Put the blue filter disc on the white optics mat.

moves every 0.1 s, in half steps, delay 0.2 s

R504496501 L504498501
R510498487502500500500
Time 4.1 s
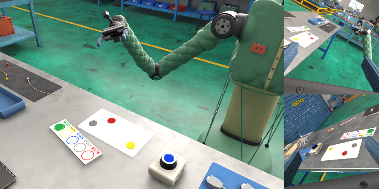C534 R468594492493507400406534509110e531686601 L623577393406507532530480593110e730684397

R519502469506502503500
R531506446510504504500
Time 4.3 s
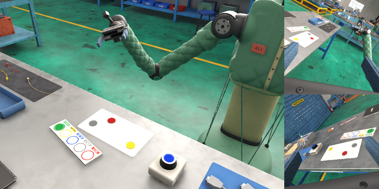C534 R469594491494508401407535509110e531686601 L623577393406507532530479593110e730684397

R540510427512504504500
R548512412514504504500
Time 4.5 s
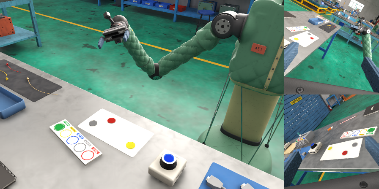C534 R471595486492511401406533511110e530684601 L623578393406507532530479593110e730684397

R553512407516506504500e461470478
R555510409517506505500e456468469
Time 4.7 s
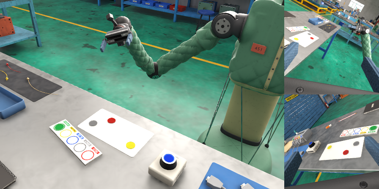C534 R476597476491516402406531514110e526681600 L623578393406507532530479593110e730684397

R557510408517504505500
R557510408516504504500
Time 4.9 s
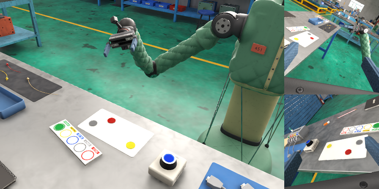C534 R481598466488522403406529518110e522678597 L623578393406507532530479593110e730684397

R557512406516506504500
R557512406516506502500
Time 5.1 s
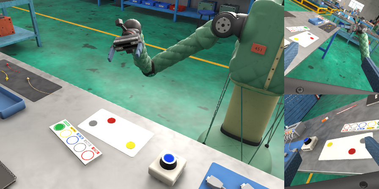C534 R486600457486527405406526521110e517674593 L623578393406507532530479593110e730684397

R557510410516506502500
R557510410516504504500e471484398
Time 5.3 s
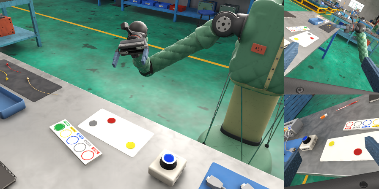C534 R490601449484531406406524524110e515673590 L623578393406507532530479593110e730684397

R557512406517504505500e477488387
R557512408517504505500e486490382
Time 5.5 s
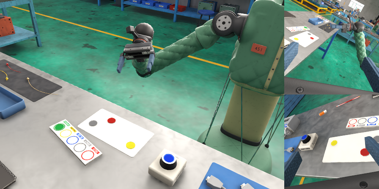C534 R497603436482537409406521528110e509669577 L623578393406507532530479593110e730684397

R557512410516506504460
R555514407516506504460
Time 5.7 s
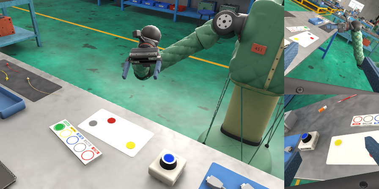C534 R503605426479543412406518531110e507668565 L623578393406507532530479593110e730684397

R555516405516504504460
R553518405516504504460
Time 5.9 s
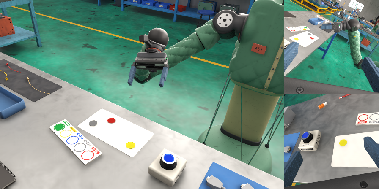C534 R507606419477546414407516533095e507667559 L623578393406507532530479593110e730684397

R551520409516506504471
R549522408516506504500 L502496502
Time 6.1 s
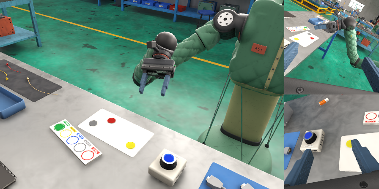C534 R513609406475552418407511536046e507666541 L623578393406507532530479593110e730684397

R547524408517504505500
R543530405518504503500
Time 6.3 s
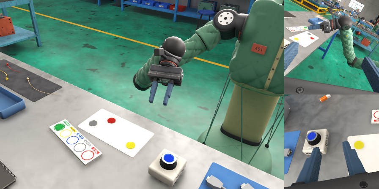C534 R518611396472556422408508538037e509664529 L623578393406507532530479593110e730684397

R537534409516506502500
R527538415512504504500
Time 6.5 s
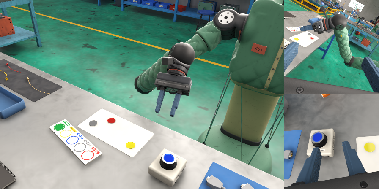C534 R522615386470561426409504540037e511662518 L623578393406507532530479593110e730684397

R518538426508502503500
R507538442e529510458
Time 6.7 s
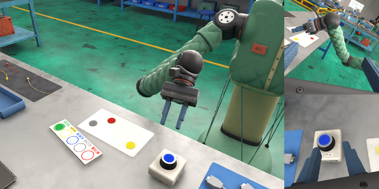C534 R525618379469564429409502542037e513661514 L624578393406507532530479593110e730684397

R500532460
R495522477
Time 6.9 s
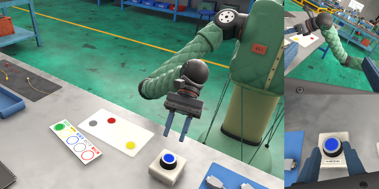C534 R526624370468565431409499542037e517661505 L624578393406507532530479593110e730684397

R494512487
hold
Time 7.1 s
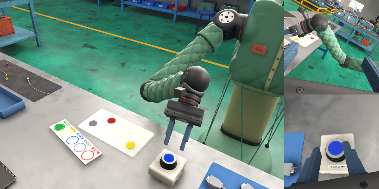C534 R526626366468565431409500542037e518662504 L624578393406507532530479593110e730684397

R500500502
hold
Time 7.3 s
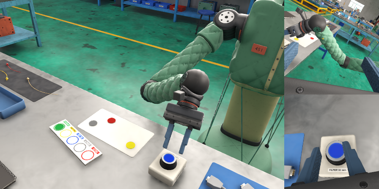C534 R526627366468565431409500542037e518662504 L624577393406507532530479593110e730684397

R500498502
hold
hold
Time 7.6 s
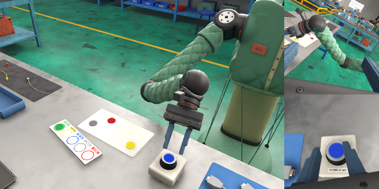C534 R526627366468565431409500542037e518663504 L624578393406507532530479593110e730684397

R499496504
R499494506
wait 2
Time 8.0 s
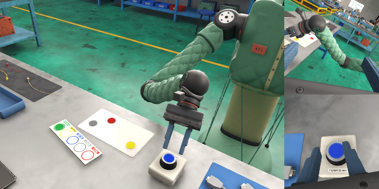C534 R526627366468565431409500542037e518662504 L624578393406507532530479593110e730684397

hold
R489510492500502500500
R482522485
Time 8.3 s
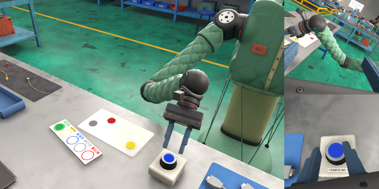C534 R526627366468565431409500542037e518662504 L624577393406507532530479593110e730684397

R485520490
R494510497
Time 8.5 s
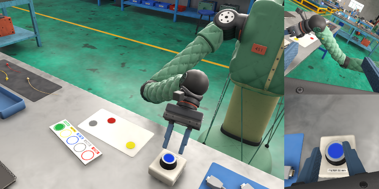C534 R525628365467565431410500543037e518663504 L624577393406507532530479593110e730684397

R500504502
R499504504
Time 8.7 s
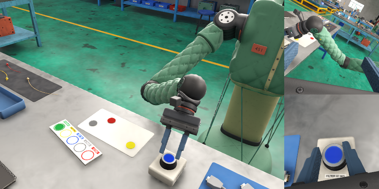C534 R523631364467565432410500543037e519663504 L624578393406507532530479593110e730684397

R499502504
hold
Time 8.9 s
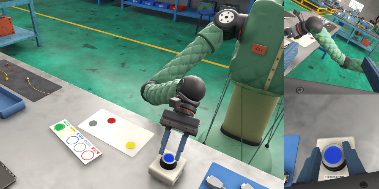C534 R523632363467565431410500543037e519664505 L624577393406507532530479593110e730684397

hold
R500500502500502500489
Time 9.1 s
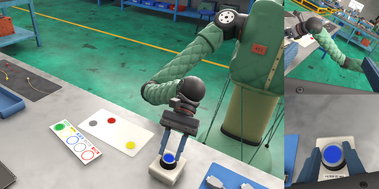C534 R523632364467565431410500543037e519664505 L624577393406507532530479593110e730684397

hold
hold
hold
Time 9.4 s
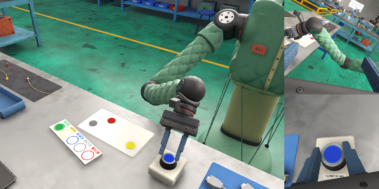C534 R523632364467565431410500544037e519664505 L624578393406507532530479593110e730684397

R498500502500500500492
hold
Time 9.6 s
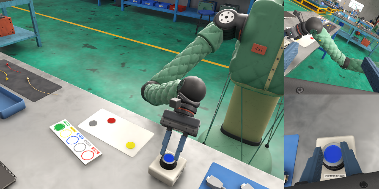C534 R523632364467565431410500544031e519664505 L624578393406507532530479593110e730684397

hold
R500494502502500500504
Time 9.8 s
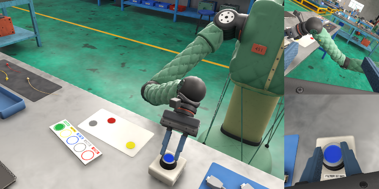C534 R523632364467565431410500544031e519664505 L624578393406507532530479593110e730684397

R500486502
R495476507500500500500
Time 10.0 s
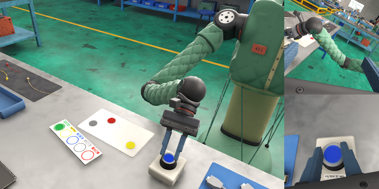C534 R523632364467565431410500544031e519664505 L624578393406507532530479593110e730684397

R487470516
R472470536500504498500
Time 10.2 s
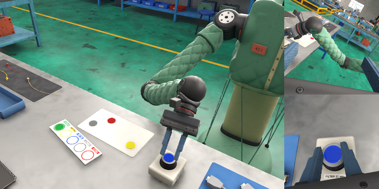C534 R523631364467565432410499544031e519663504 L624578393406507532530479593110e730684397

R455472556500508498500
R438486573500512500500
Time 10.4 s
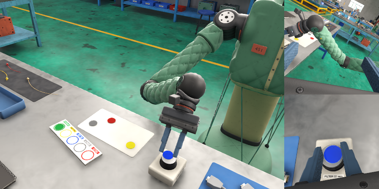C534 R521628366466565432410500544031e516661506 L624578393406507532530479593110e730684397

R426498588500516500500e475510569
R425512590500516500500e480516576
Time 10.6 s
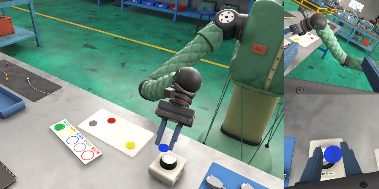C534 R516625372464565433412500547031e513661512 L624577393406507532530479593110e730684397

R423522591500516500500e479516584
R425538590502516500500e482518588
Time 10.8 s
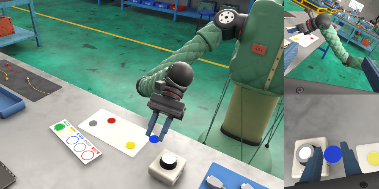C534 R510626379462565435414500551031e512662516 L624577393406507532530479593110e730684397

R431548582502514498500
R443554566502512500500
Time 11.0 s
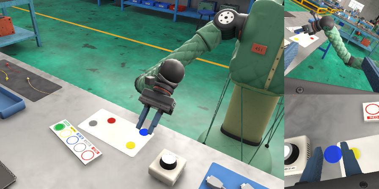C534 R501629391457565438418500557031e509664530 L624577393406507532530479593110e730684397

R460556548500510500500
R477550531
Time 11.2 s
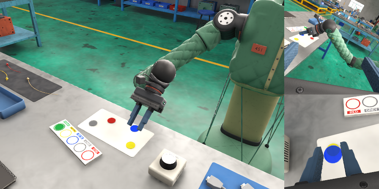C534 R494635399455566440420500561031e508666539 L623577393406507532530479593110e730684397

R492538515500502500500
R497522506
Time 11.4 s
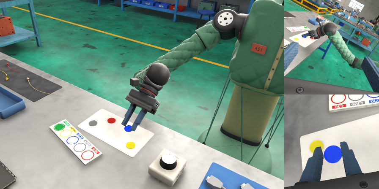C534 R490641403453566442422500563031e508668545 L623577393406507532530479593110e730684397

R500512502
R502502500
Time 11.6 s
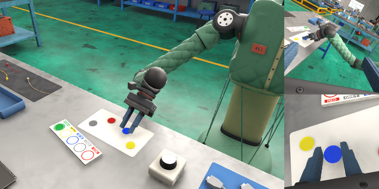C534 R489645404453566442423500563031e509669546 L623577393406507532530479593110e730684397

hold
hold
